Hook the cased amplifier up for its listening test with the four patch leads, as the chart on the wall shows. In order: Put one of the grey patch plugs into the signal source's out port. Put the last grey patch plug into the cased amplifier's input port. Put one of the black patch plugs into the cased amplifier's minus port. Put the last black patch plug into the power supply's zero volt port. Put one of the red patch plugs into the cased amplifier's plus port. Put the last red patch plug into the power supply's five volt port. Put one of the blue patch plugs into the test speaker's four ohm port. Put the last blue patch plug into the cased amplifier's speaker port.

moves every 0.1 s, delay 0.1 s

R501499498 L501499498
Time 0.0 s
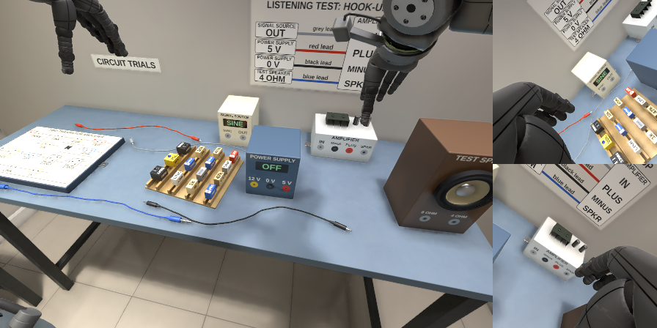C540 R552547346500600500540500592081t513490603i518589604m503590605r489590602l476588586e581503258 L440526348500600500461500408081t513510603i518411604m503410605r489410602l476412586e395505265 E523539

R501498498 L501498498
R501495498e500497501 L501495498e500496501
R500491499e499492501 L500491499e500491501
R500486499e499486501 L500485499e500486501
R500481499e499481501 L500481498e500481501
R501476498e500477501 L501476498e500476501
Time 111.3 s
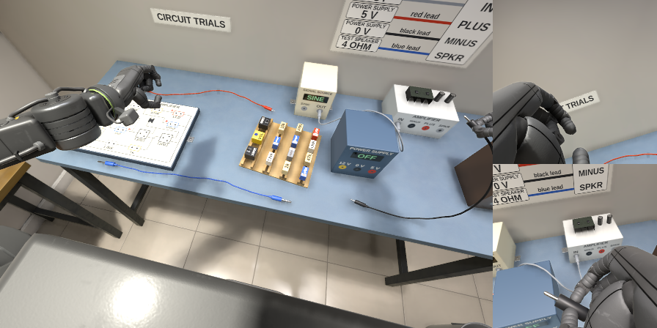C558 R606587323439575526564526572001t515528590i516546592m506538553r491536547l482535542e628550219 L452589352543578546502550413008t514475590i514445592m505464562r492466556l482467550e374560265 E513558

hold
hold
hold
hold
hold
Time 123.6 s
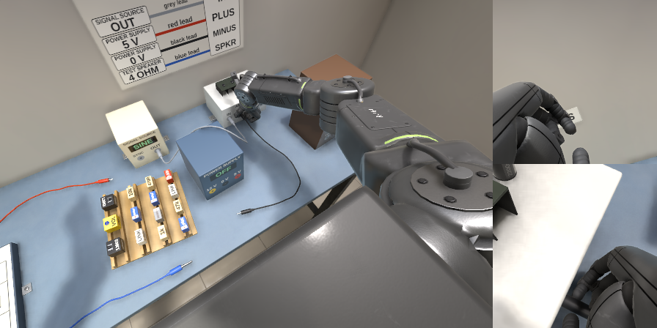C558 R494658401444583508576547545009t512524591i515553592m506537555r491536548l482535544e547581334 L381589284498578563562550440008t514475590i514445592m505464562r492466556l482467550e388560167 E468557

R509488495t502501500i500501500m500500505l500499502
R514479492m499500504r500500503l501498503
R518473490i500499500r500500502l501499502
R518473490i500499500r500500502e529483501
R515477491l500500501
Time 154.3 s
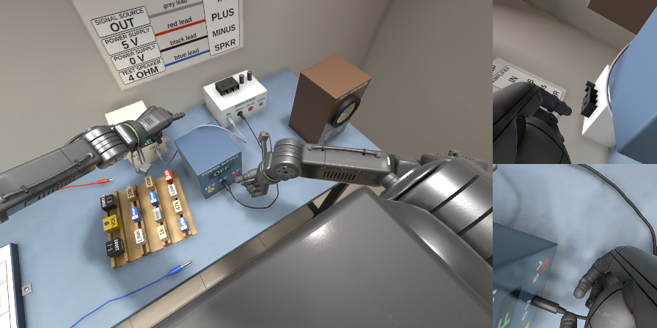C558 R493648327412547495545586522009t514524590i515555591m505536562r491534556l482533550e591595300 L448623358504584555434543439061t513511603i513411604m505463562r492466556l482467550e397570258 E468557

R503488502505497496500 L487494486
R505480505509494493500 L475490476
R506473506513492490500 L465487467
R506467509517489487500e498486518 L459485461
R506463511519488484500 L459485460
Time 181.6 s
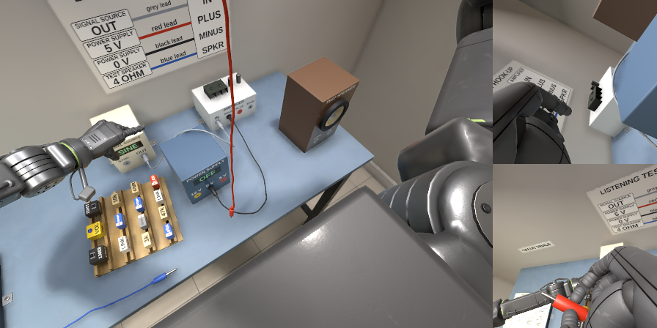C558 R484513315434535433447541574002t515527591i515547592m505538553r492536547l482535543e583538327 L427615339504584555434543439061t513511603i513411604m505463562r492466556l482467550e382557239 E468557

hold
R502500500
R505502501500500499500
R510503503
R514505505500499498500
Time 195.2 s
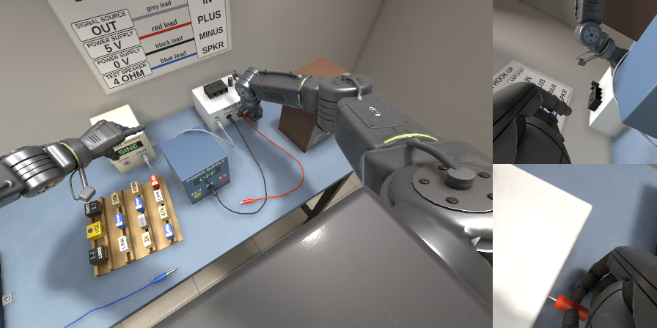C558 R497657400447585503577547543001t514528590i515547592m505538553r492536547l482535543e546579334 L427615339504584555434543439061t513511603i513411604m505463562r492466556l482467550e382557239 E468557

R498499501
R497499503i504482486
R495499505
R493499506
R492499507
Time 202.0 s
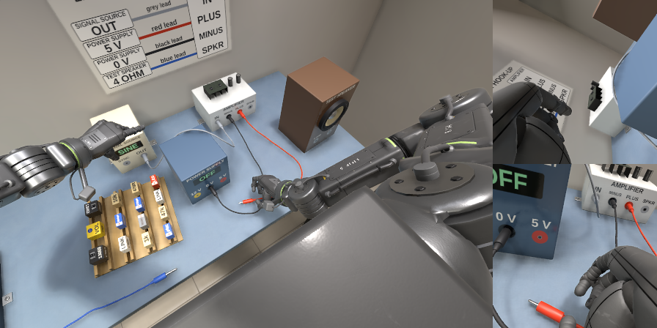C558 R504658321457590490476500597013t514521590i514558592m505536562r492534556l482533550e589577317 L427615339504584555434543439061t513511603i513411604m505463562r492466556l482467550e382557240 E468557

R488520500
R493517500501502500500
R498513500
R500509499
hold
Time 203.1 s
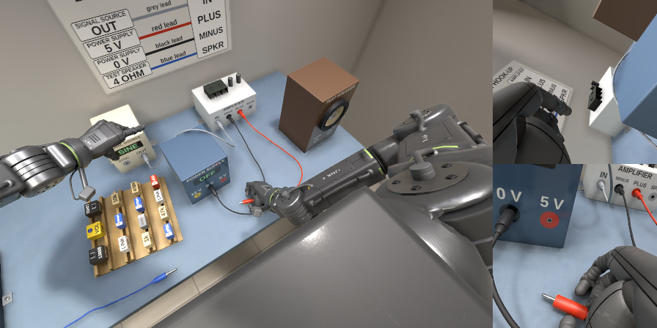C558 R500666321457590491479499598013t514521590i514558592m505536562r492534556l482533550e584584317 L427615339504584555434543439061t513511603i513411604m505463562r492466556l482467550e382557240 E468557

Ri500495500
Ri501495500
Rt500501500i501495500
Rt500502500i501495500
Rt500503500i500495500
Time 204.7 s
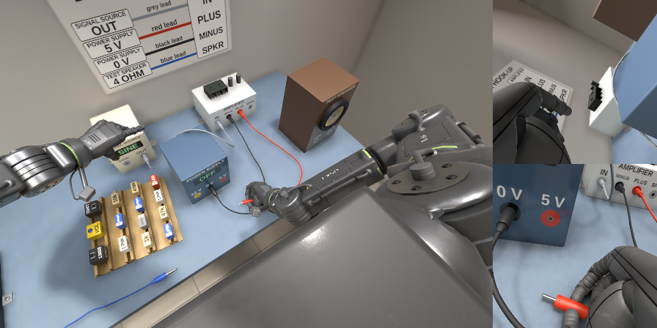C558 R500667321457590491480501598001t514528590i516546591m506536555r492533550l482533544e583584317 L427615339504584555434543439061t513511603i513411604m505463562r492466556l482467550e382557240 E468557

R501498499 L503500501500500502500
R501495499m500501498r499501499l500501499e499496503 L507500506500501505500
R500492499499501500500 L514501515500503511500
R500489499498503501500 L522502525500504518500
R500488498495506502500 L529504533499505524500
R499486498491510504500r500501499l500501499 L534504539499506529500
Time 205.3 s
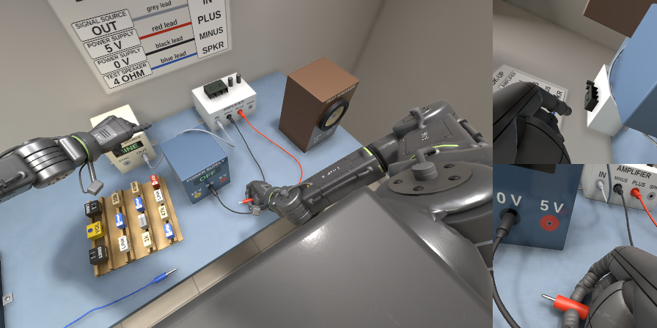C558 R500665321457590491481502598002t514528590i516546591m506537553r491534548l482534543e584583318 L430616344497584555428536441061t513511603i513411604m505463562r492466556l482467550e385557246 E468557

R498487497487514506500 L536504541499506530500
R498489497484518507500 L535504540500506530500
R498491495481521508500 L530504534500505525500
R497492495479523509500 L523502525500504520500
R497494494478524509500 L515500515500503513500
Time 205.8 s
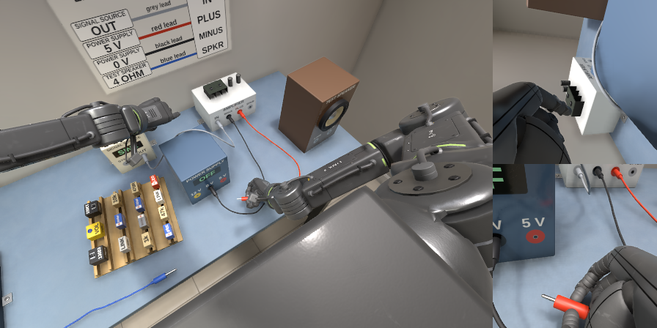C558 R499660320447584484501519598002t514528590i516546591m506537553r491535547l482535542e585581318 L443618360468577555415503447061t513511603i513411604m505463562r492466556l482467550e403550267 E468557

R497494494478525509500 L507500507
R497494493478525509500
R497494493478524509500
R497495493478524509500e506504492 L500499498
R497494494478524508500e508507488
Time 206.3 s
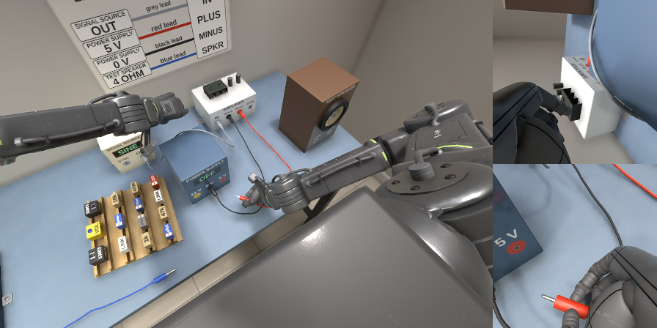C558 R497657318430569481529551581002t514528590i516546591m506537553r491535547l482535542e586581317 L447619365461573556414493450061t513511603i513411604m505463562r492466556l482467550e410548273 E468557

R497494494478524508500e509509486
R497494494479524509500e510512482
R497495493481522508500e510515479
R497495494483519507500e510517476
R498496495487515506500e508516478
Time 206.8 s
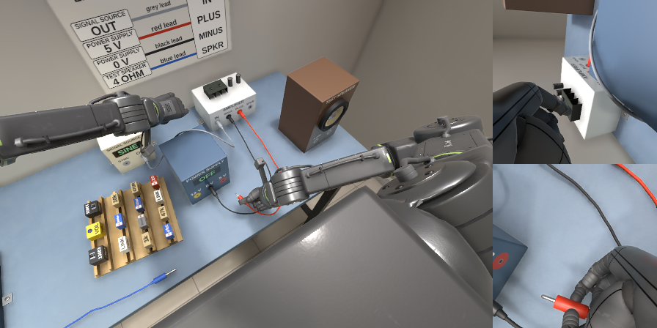C558 R496654316416554490545578544002t514528590i516546591m506537553r491535547l482535542e591586308 L447619364461573556414493450061t513511603i513411604m505463562r492466556l482467550e410548273 E468557

R499497496490512505500e506513481
R499498497494508503500e503508488
Rt502511495i502489494r500501499
hold
hold
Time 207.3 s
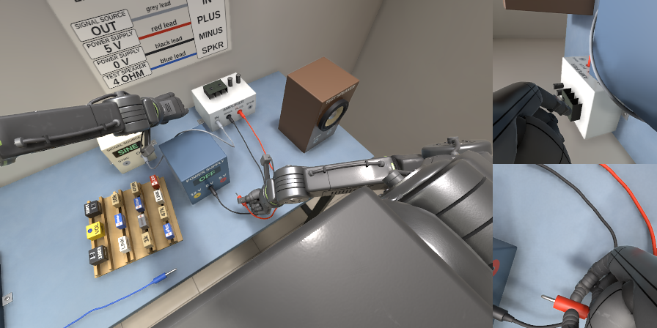C558 R495653315413548495545585528001t514528590i516546592m506537553r492536547l482535542e592590303 L447619364461573556414493450061t513511603i513411604m505463562r492466556l482467550e410548273 E468557

hold
R497501504500500500500 L499502498
R493504509e493511498 L499506498
R488507516499501499500e487518497 L498512498
R484509520e483523496 L498516498
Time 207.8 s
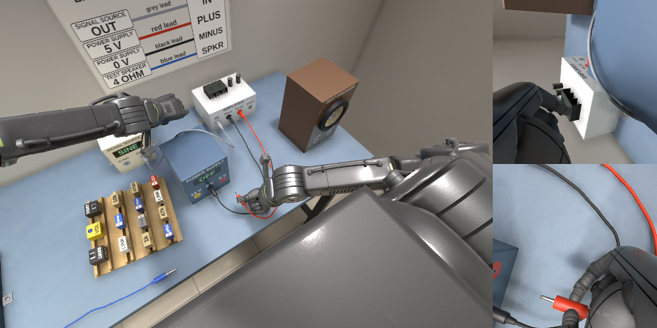C558 R493654317413548495545585528002t514528590i516546592m506537553r492536547l482535542e591592303 L447620364461573556414493450061t513511603i513411604m505463562r492466556l482467550e410550273 E468557

R484509520499502499500e482522497 L499519497500499500500
R487507516499501499500e485518497 L500520497
R493504509 L500518496
R497501504 L501515496
L501512496
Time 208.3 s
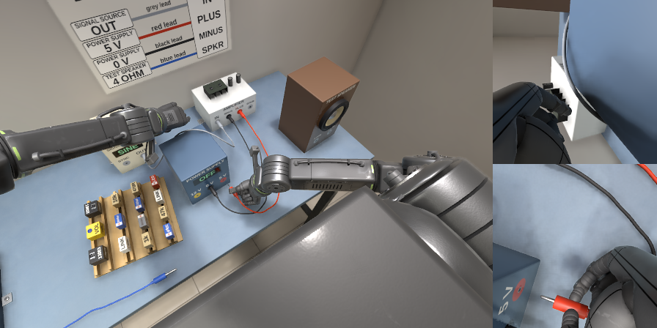C558 R489657324413549495547585525002t514528590i516546592m506537553r492536547l482535542e586598302 L446628364461573555414493449061t513511603i513411604m505463562r492466556l482467550e410557272 E468557

L501508497
hold
hold
L500500498
hold
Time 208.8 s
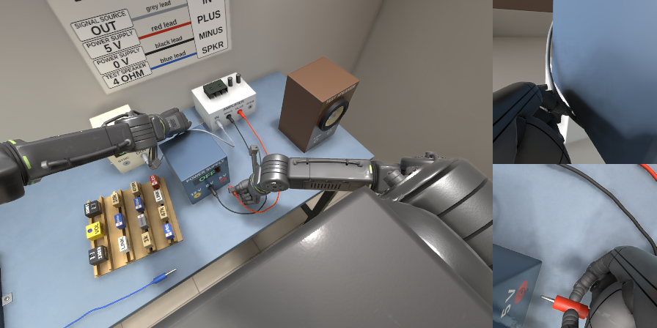C558 R488657324413549496547585525002t514528590i516546592m506537553r492536547l482535542e586599302 L447631363461573556414493449061t513511603i513411604m505463562r492466556l482467550e411559272 E468557

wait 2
R498500500
R496500502499501500500e494507497
R493500505499501499500e490510497
R491500507498501499500e488512497
R491500507
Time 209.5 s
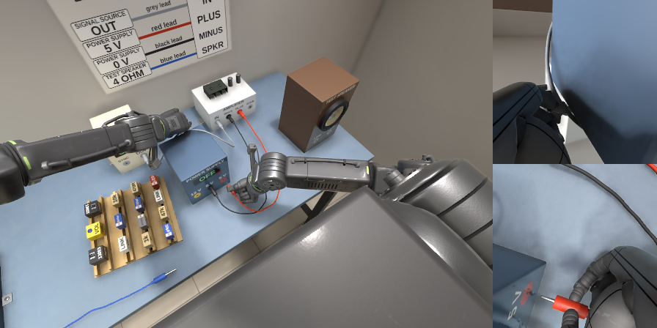C558 R487657325413550496547585524002t514528590i516546592m506537553r492536547l482535542e584600301 L447631363461573556414493449061t513511603i513411604m505463562r492466556l482467550e410559272 E468557

R493500506
R496500504
R497500502
R498499500
hold
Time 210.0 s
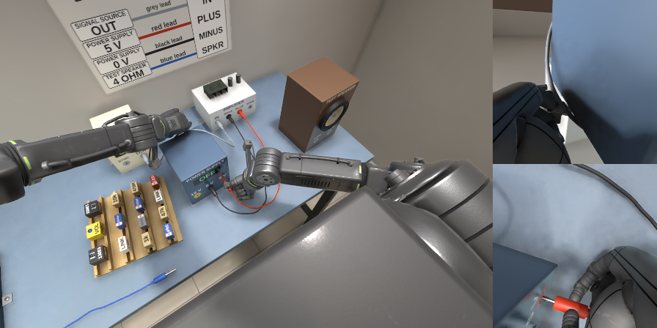C558 R485658328414550495548585523002t514528590i516546592m506537553r492536547l482535542e581603301 L447631363461573556414493449061t513511603i513411604m505463562r492466556l482467550e410559272 E468557

hold
hold
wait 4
Rt503516492i503485490 L501499497
R499499499t503518490i503483488 L502499496
Rt503519490 L502499495
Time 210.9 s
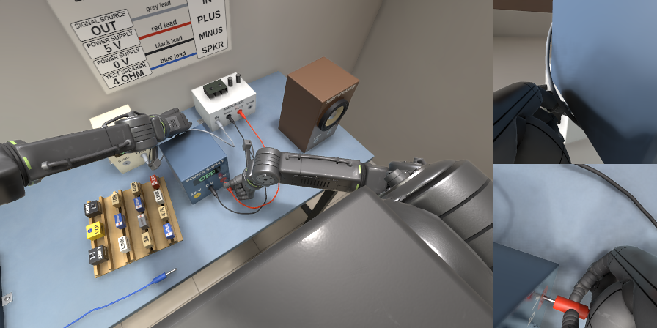C558 R484657328413550496548585523001t514528590i516546592m506537553r492536547l482535542e581603301 L447631363461573556414493449061t513511603i513411604m505463562r492466556l482467550e410559272 E468557

R498499500t503519489 L502499495
R497499502 L502499496
R496499503 L501500497
R495499505 L501500497
R494498507 L500501497
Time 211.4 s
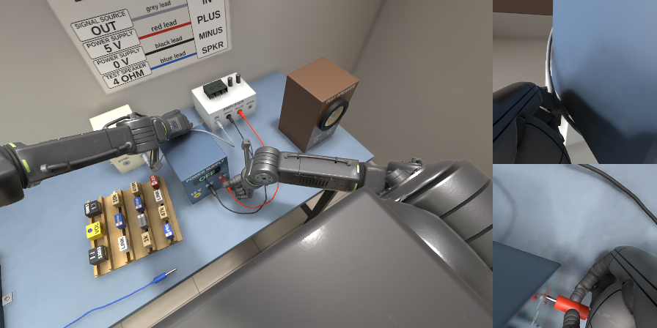C558 R484657329413550495548585523001t513528590i516546592m506537553r492536547l482535542e580603302 L448631362461573556414493449061t513511603i513411604m505463562r492466556l482467550e410559272 E468557

R493498508 L500501497
R493498508 L501501497
R492498507 L501501497
R492498507 L502501496
R493498507 Li504497499
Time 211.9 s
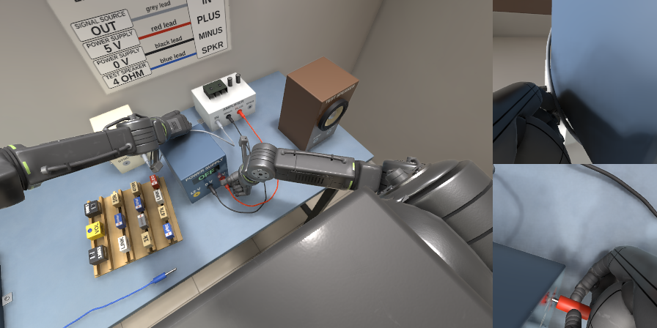C558 R482657331414550495548585523000t512529590i515547592m506537553r492536547l482535542e578604303 L447631362460573555415493448060t513511603i509414604m505463562r492466556l482467550e409560272 E468557

R493498506
hold
L505501496i506493498
Li507492498
Li508490498
Li509490498
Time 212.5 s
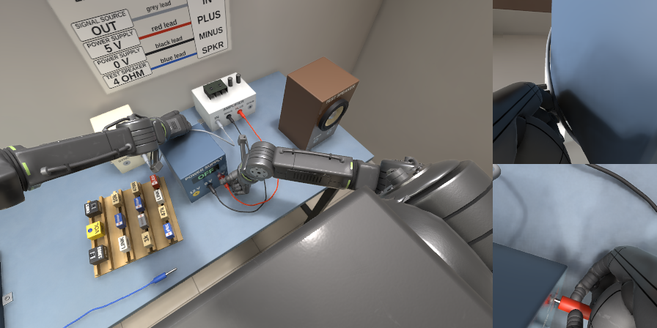C558 R481657332414550495548585523000t511529589i515547592m506537553r492536547l482535542e577604304 L447631362460573555415493447060t513511603i510414604m505463562r492466556l482467550e409561272 E468557

hold
Li510493497
Li511493497
R495498504 Li511494498
R494498505 L504501496
R494498506 Li510493497
R493498507 Li510493497
R493498507
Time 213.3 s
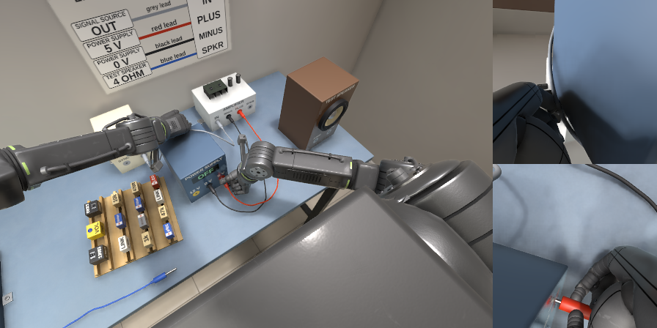C558 R481657332414550495548585523000t510530589i515547592m506537553r492536547l482535542e577604304 L447631362460574555416494447060t513511603i513412604m505463562r492466556l482467550e409560272 E468557

R493498507
Li509492497
hold
hold
hold
R494498505
Li509491496
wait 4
Li509490496
hold
hold
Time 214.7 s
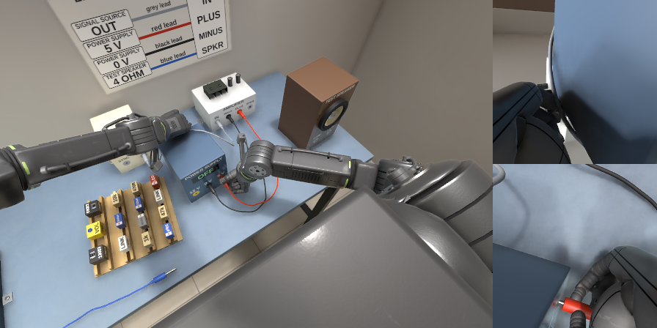C558 R481657333414550495548585522000t508530588i515547592m506537553r492536547l482535542e576604304 L447631362460574555416494447061t513511603i513411604m505463562r492466556l482467550e409560272 E468557

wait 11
Li508492497
hold
hold
hold
hold
hold
hold
hold
hold
Li508491496
hold
hold
hold
hold
hold
hold
hold
hold
hold
Li508492497
hold
hold
hold
R493498506 L505503496
R492498507 L506503496
R491497509 L506503495
R491497509
R491498508 Li508491496
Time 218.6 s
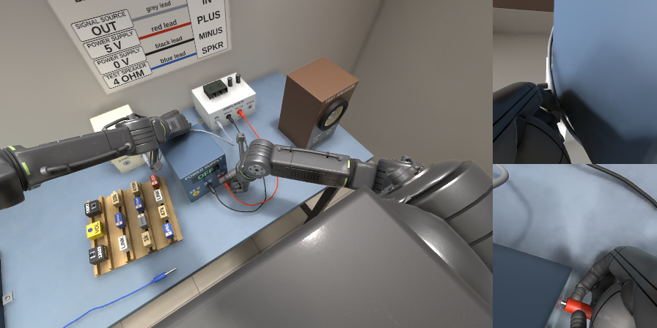C558 R480657334414550495548585522000t508530588i515547592m506537553r492536547l482535542e576605305 L447631362460574555416494447061t513511603i512411604m505463562r492466556l482467550e409561272 E468557

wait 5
Li509492496
R495498502t506512495i503486492
R497498499t502504499i501495498 L504502498
R499498496t500499500i500500501 L503501500
Rt500498500i500501500 L502501501
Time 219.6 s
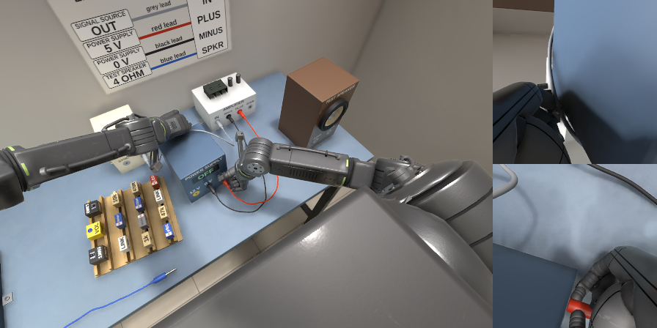C558 R480657334414550496548585523000t509530588i515548592m506537553r492536547l482535542e576605304 L447631362461574555415494447061t513511603i513411604m505463562r492466556l482467550e409560271 E468557

R499499496t500497500i500501499 L501501501
Rt500497500i500501499 L501501501i507491496
Rt501496501i499504499m500500502r500500501l500500501 L501501501
Rt503497501i499504499m500500505r500499504l500499503 L501501501i504492496
R502499499t504498502r500498507l500498505 L500501501
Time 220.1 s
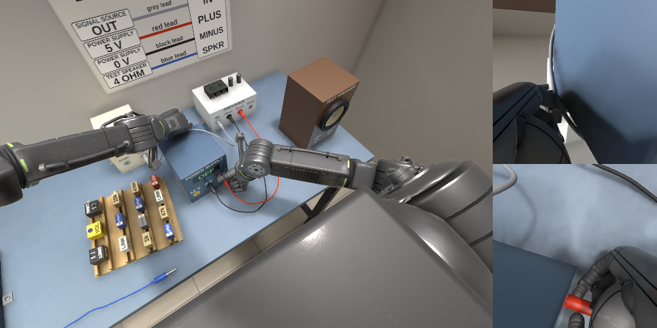C558 R480657334414550495548585523007t509526589i515553592m506537554r492536547l482535543e576605304 L447630363462574556414494448062t513511603i518409604m505463562r492466556l482467550e410559272 E468557

R506495499t504499501i500501500m500500503r500499506l500499503 L501501501i502493496
R512490498m500498505 Li501493496
R520482496m500500505r500500502l500500501 Li500494496
R525478495m500500504 Li499494496
R524479495 Li498495497
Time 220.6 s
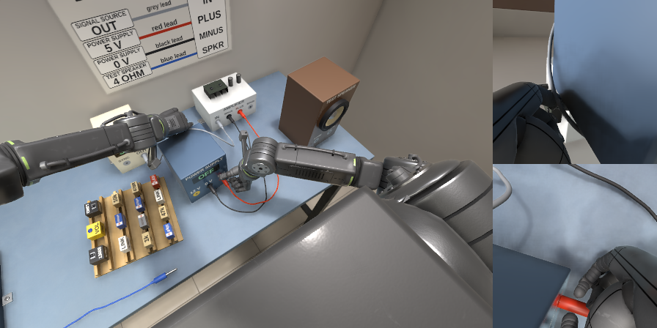C558 R483654333414550496548585523009t514524590i515555591m506536561r492534554l481534547e580602304 L447630363461574556414494449063t513511603i518408603m505463562r492466556l482467550e411559272 E468557

R519483496r500500501l501500501
R511489497l501500501 Li500496497
Rl500500501 Li499496497
Rl500500501 Li499496497
Rl500500501 Li498497497
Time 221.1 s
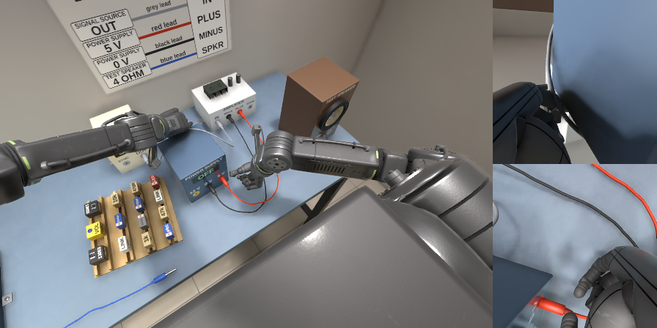C558 R490647332414550496548585523009t514524590i515555591m506537562r492534555l482533548e587596304 L447630363461573556414493449063t513511603i515408603m505463562r492466556l482467550e410559272 E468557

R500500499 Li498497498
Li499498498
Rl500500501 Li500501500
L499498498i500502501
L499492499i500502500
L499483499i500501500
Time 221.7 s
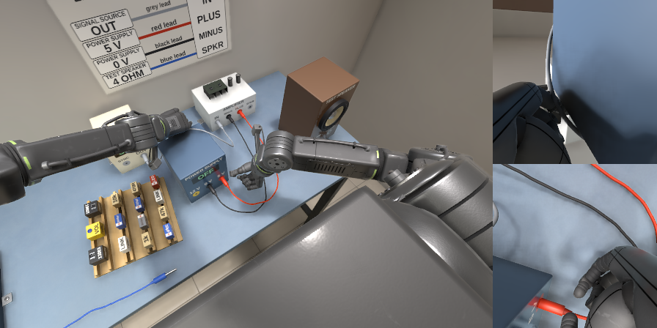C558 R490647332414550495548585523009t514524590i515555591m506537562r492534555l482533550e587596304 L447630363461573556414493449061t513511603i513411604m505463562r492466556l482467550e410559272 E468557

L499472500i500499500
L498465500i500499500
L498466500
L498473500
L499483500
